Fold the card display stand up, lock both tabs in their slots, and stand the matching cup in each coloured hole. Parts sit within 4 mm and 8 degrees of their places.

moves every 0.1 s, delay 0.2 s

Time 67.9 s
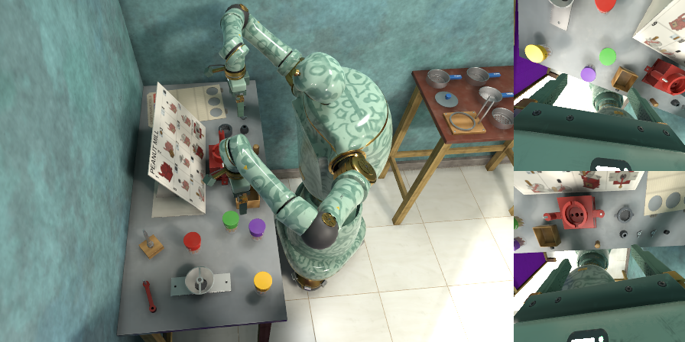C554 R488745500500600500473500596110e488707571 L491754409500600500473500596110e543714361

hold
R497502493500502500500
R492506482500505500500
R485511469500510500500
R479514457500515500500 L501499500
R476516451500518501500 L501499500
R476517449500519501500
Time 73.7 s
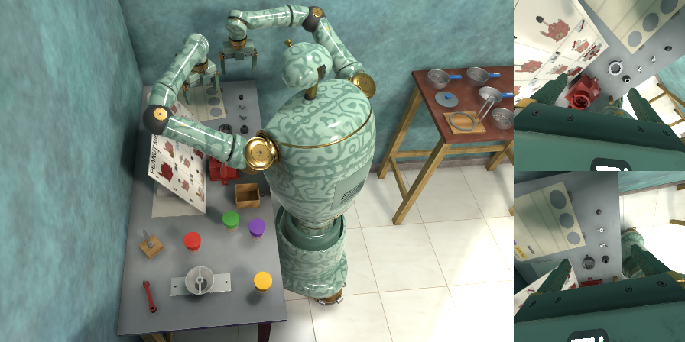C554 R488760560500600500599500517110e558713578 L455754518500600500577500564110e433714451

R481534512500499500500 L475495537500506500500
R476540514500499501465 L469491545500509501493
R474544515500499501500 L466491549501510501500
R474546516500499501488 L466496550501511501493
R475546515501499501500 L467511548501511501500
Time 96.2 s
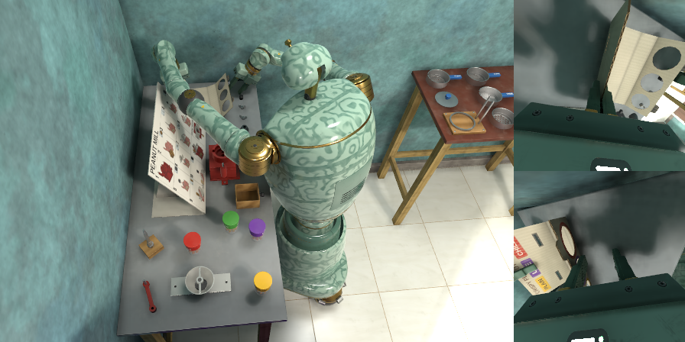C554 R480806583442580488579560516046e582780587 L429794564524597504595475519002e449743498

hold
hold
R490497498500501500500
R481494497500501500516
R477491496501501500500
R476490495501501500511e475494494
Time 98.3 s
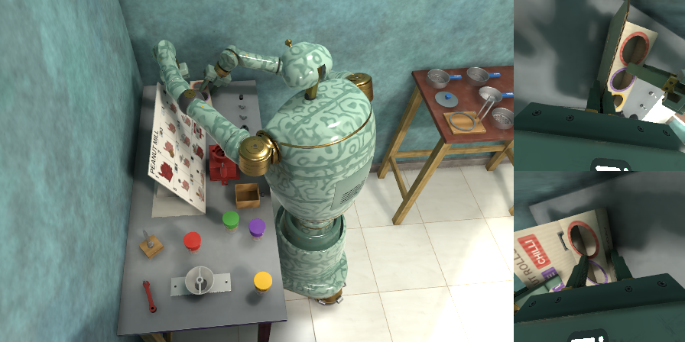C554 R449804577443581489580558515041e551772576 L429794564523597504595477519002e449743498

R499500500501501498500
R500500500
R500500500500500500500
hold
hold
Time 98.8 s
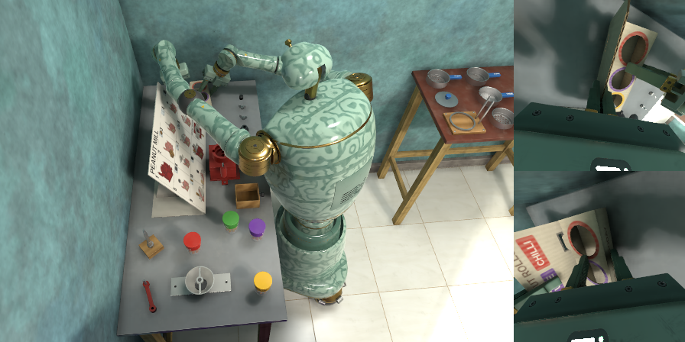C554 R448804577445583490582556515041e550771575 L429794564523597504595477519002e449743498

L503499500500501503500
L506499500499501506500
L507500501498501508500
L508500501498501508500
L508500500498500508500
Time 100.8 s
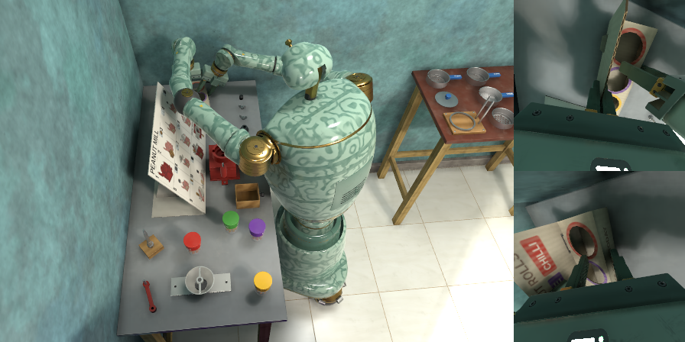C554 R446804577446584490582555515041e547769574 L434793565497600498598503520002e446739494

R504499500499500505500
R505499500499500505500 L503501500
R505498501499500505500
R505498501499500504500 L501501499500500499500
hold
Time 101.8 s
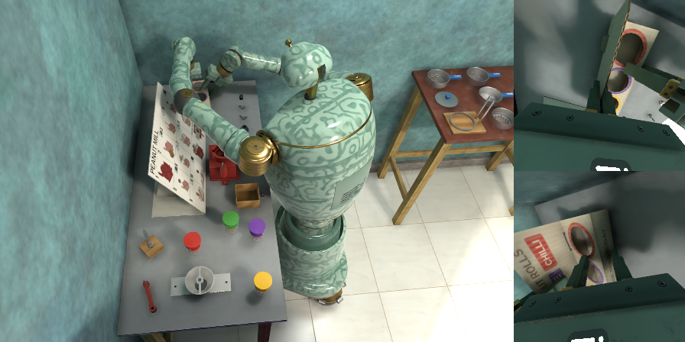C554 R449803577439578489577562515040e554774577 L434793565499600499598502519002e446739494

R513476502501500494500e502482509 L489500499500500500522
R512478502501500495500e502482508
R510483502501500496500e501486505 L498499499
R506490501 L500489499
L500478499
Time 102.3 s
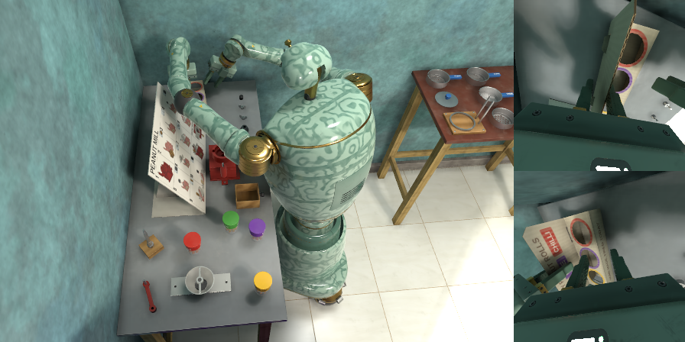C554 R456792578445583490582556515040e555767581 L430793565499600499598501519024e447740495

R501499499 L500469500
L499464500500500499500
L499467499
L500474499
L500486500
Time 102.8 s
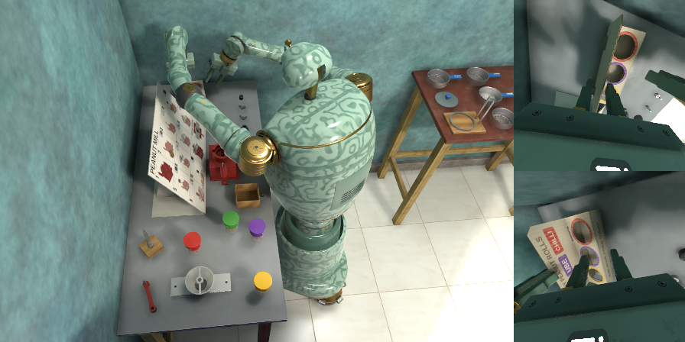C554 R457790578446584490582555516040e555765582 L429779565500600499598500519024e449734496

L500495500
hold
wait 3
L501499499
hold
hold
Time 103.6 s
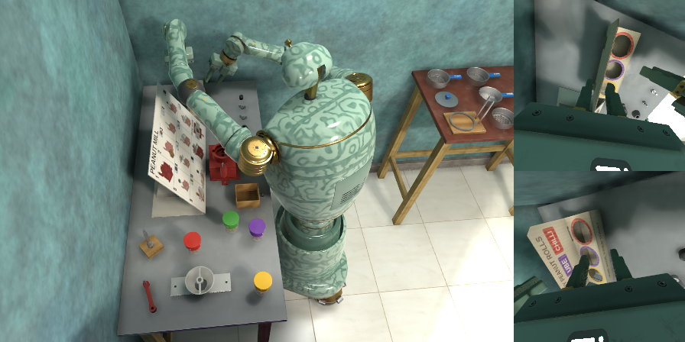C554 R457790578446584490582555516040e555765582 L429774565500600499598500519024e451731497

hold
R502486499502498499500 L508493494502499500500
R505472497504495498500 L516485487503498501500
R511457493507491497500 L524477478505497502500e476480464
R517449491509488496500 L532473474506495502500e479475459
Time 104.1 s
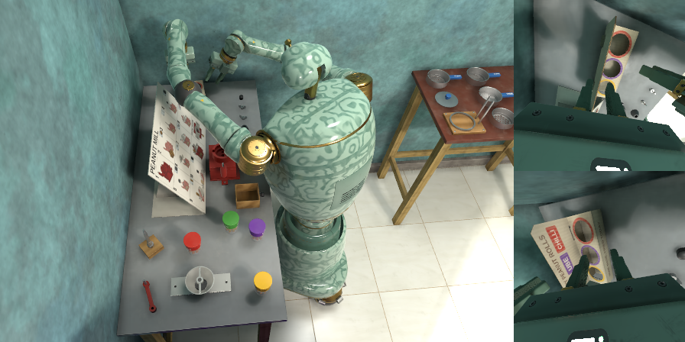C554 R457786578447585491583553518040e555764582 L431773564500600501598500520024e448730495

R520445490510486496500 L536471472507495502500
R522446489511486496500 L536470471507495502500
R524446488511486495500 L535470472507495501500
R524446487511486495500e503455497 L533472474506495501500
R523446488511486495500 L527477478504496501500
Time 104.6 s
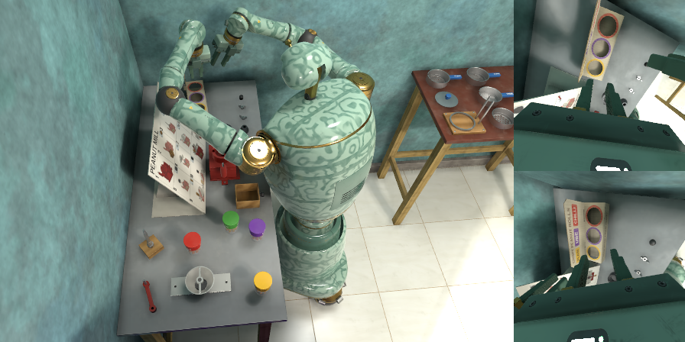C554 R467759573455589495578542546040e556743585 L448758550494599513596502528024e438718474

R522449489510487496500 L520483484502498500500
R518458491507491497500 L511491492
R512470493504495498500 L504497497
R506484496
R502494499 L500500500500500500500
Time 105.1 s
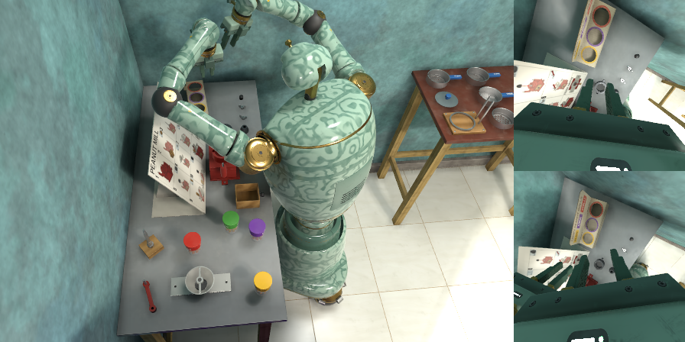C554 R478734567462592502568526568040e560720582 L459749542492598519594501533024e438710465

L501499500
hold
hold
hold
B500500502
B499500508
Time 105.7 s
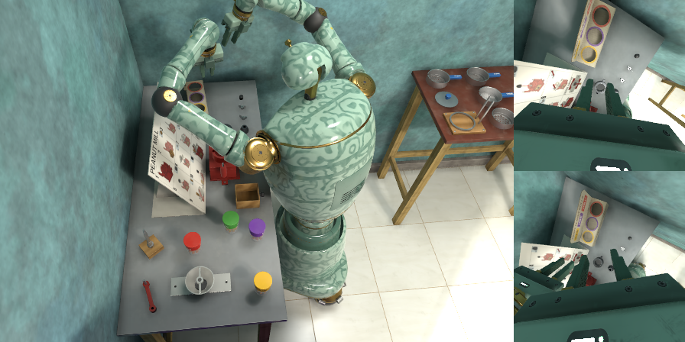C554 R479731566462593502568526569040e560716581 L458749542492598519594501533024e438710465

B499499517
B498498527
B498498536
B497498545
B496497552
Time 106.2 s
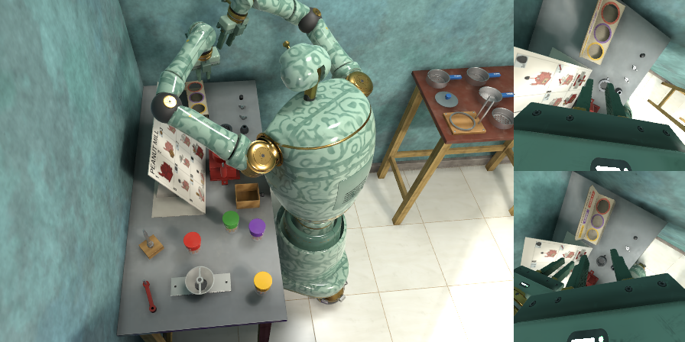C554 R473732560462593500563526573040e555716581 L454749535491598518592501539024e439710458

B496496559
B496496565
B495496571
B495496575
B495496579
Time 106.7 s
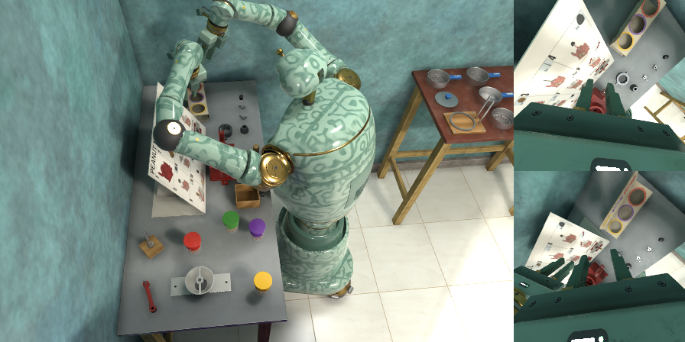C554 R456732538463593492546526585040e533716575 L444749508487598516582501558024e444710432

B495496580
B495495581
B495495581
B494496580
B494496579
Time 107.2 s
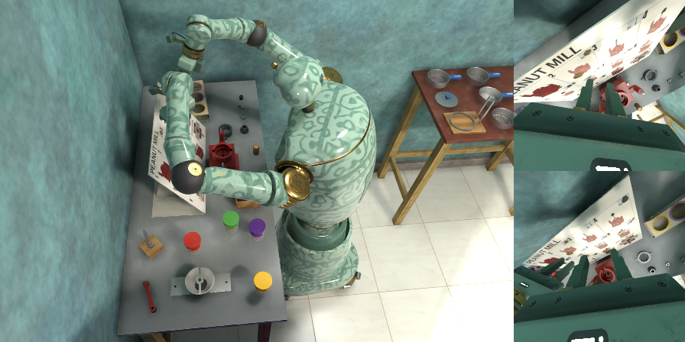C554 R442732500467593481519526595040e504716560 L438749469483598512561501579024e461710397

B495496575
B496496570
B496496565
B496496559
B496497551
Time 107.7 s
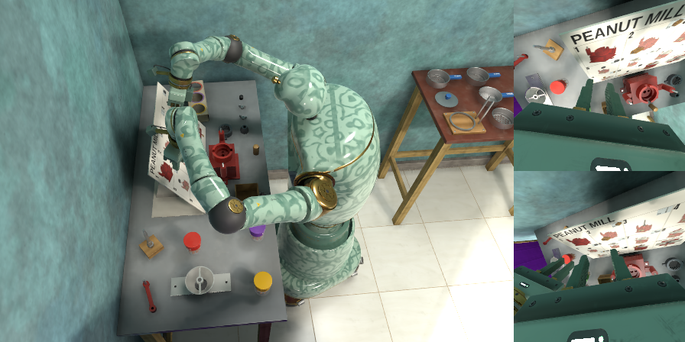C554 R439732463474593473492526596040e482716537 L444749432481598506536501593024e487710369

B497498544
B498498535
B498499526
B499499517
B500500508
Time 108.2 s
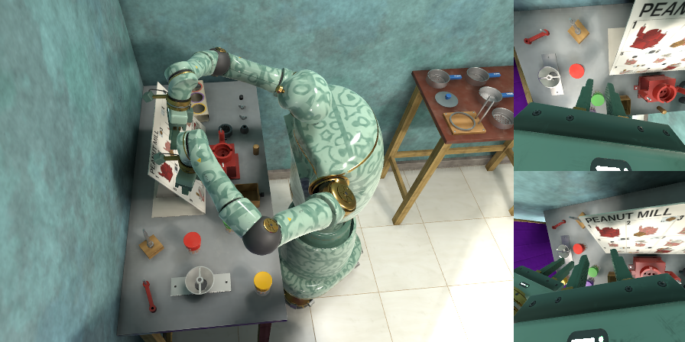C554 R442732441479593469475526593040e472716520 L453749411480598503520501598024e508710355

hold
hold
hold
hold
L500510496500498501504
L500522492500496502528
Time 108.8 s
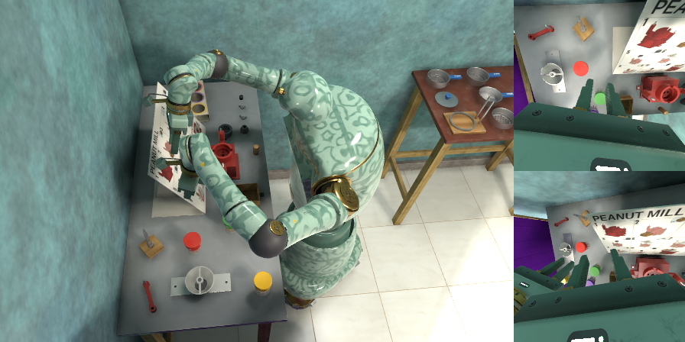C554 R443731438479593468473526593040e470716517 L454749409480598503518501598024e511710353

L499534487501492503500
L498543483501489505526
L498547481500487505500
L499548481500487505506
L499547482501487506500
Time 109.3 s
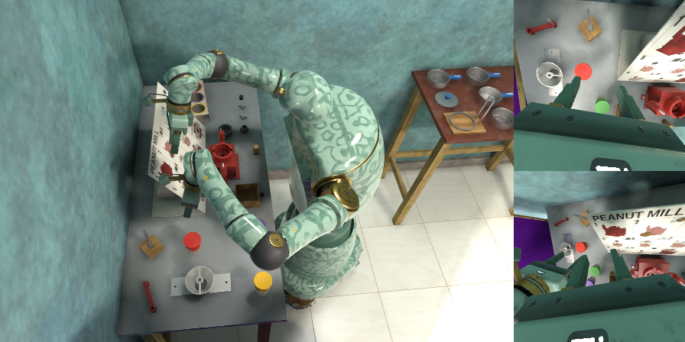C554 R443731438480593468473526593040e470716517 L453763403475597501507501600078e513717347

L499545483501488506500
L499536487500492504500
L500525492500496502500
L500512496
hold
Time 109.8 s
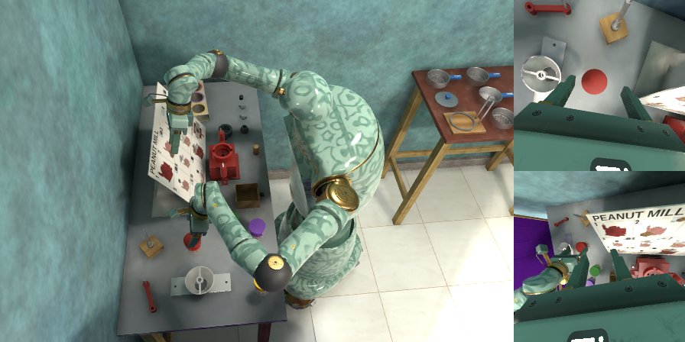C554 R443731438479593468473526593040e470716517 L452788394467594495485500599084e515730340

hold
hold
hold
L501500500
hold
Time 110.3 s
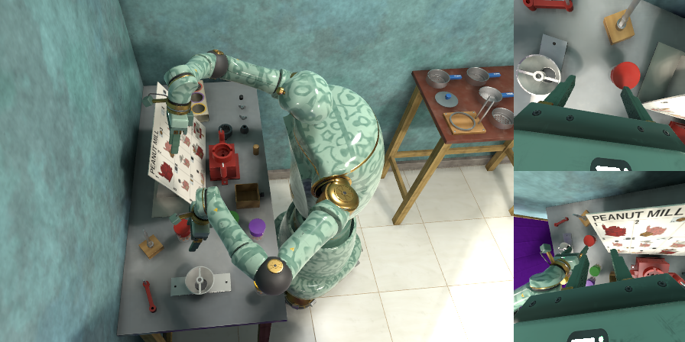C554 R443731438479593468473526593040e470716517 L452791393466594495483500599084e515732339

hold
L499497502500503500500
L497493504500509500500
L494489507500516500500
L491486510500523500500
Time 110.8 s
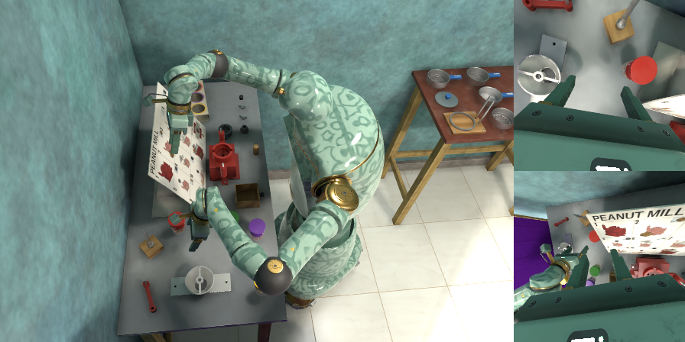C554 R443732438479593468473526593040e470716517 L452791393466594495485500599084e515732339

L489486514500527500500
L487488516500528501500
L486492518500529501500
L486497518500529500500
L486501518500529500500
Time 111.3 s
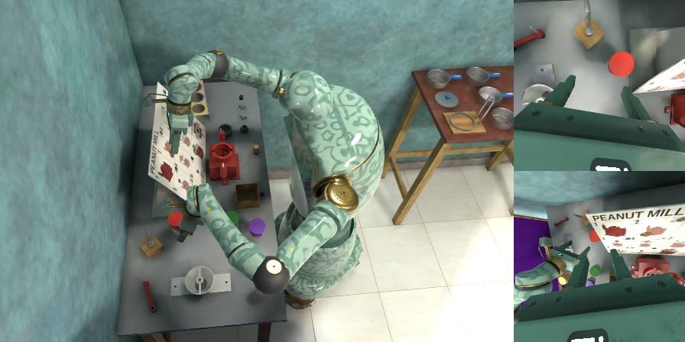C554 R443731438479593468473526593040e470716517 L447784399467594509527500596084e513734340

L486506517500529501500
L488510515500528501500
L490512513500527501500
L493512510500523501500
L496511507500517501500
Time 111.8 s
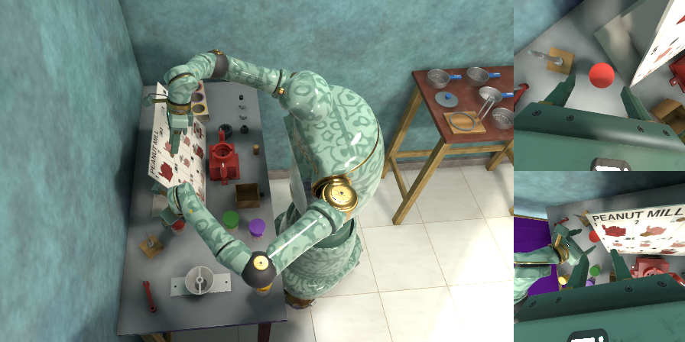C554 R443732438479593468473526593040e470716517 L439786408477594525573500569084e506741347

L499506504500510501500
L500502501500504500500
L501500500500501500500
hold
L501499500500500500495
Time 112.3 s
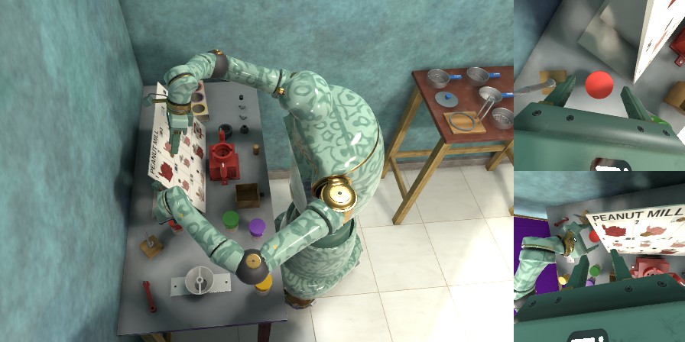C554 R443731438479593468473526593040e470716517 L437791412484594530589500546084e502746350

L501503501
L501509502500500500495
L502513503
L501513502500500501495
L501512501
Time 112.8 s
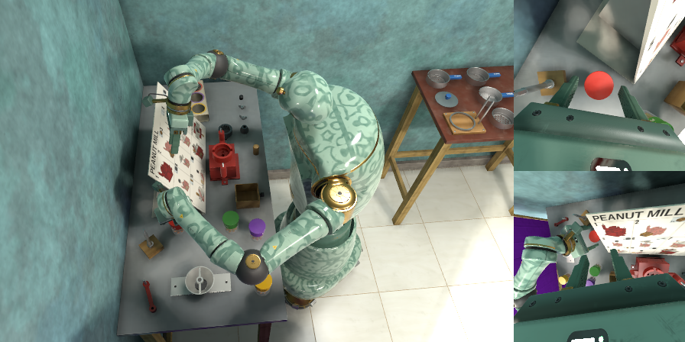C554 R443731438479593468473526593040e470716517 L437793412485594531589500546074e502747350

L501512500
L500509500
hold
hold
L501499500500500500495
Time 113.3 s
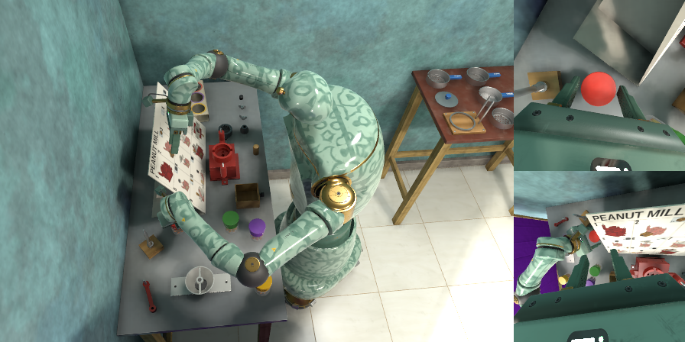C554 R443732438479593468473526593040e470716517 L437800413484594531589500546069e503751350

hold
L501499500500500500495
hold
L501499500500500500495
hold
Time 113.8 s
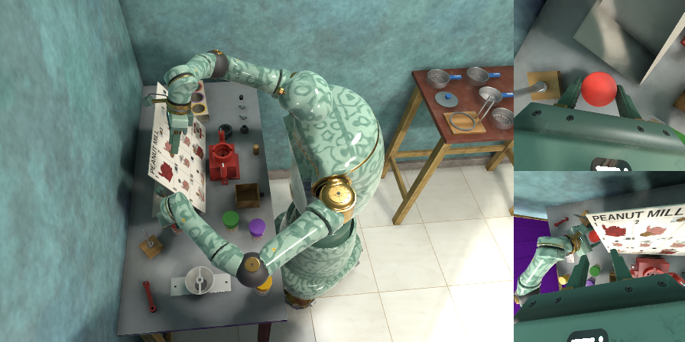C554 R443732438479593468473526593040e470716517 L438800413484594531589500546059e503751350

hold
hold
L503487499500497500500
L506474498500492500500
L514462494500486500500
L522455491500481500500
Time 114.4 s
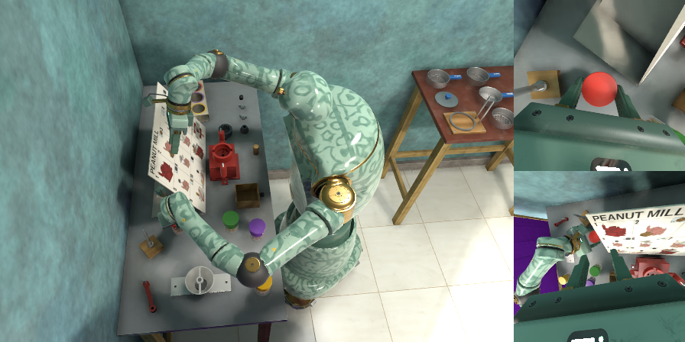C554 R443732438480593468473526593040e470716517 L438798412484594530588500547056e503750350

L528452489500479499500
L531453488500478499500
L533454487499477499500
L533455486500477499500
L532455486500478499500
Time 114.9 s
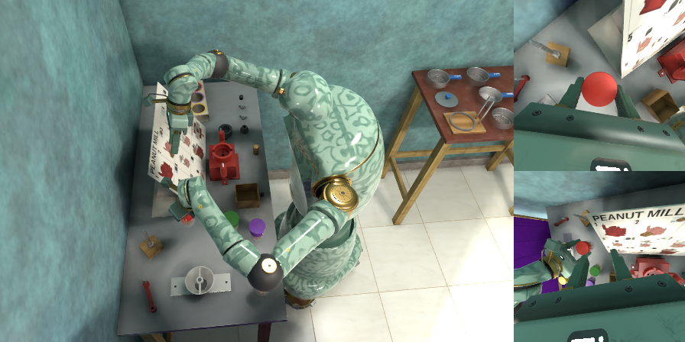C554 R443732438480593468473526593040e470716517 L449775407474594523567500574056e512734342

L531457487500480499500
L525465491500486500500
L518474494500492499500
L509486496
L503495499
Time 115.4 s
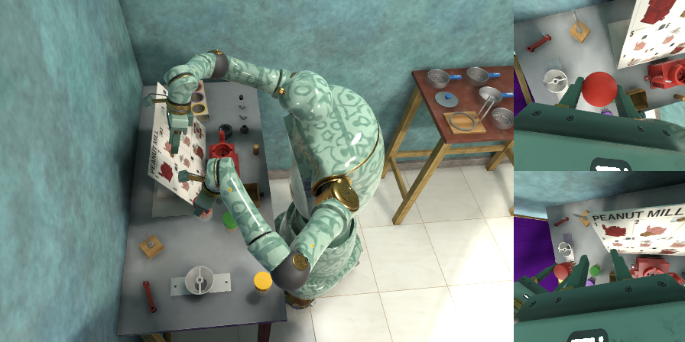C554 R443731438480593468473526593040e470716517 L465752401467594513535500594056e525718337

hold
hold
hold
B500500496
B500500488
B500500480
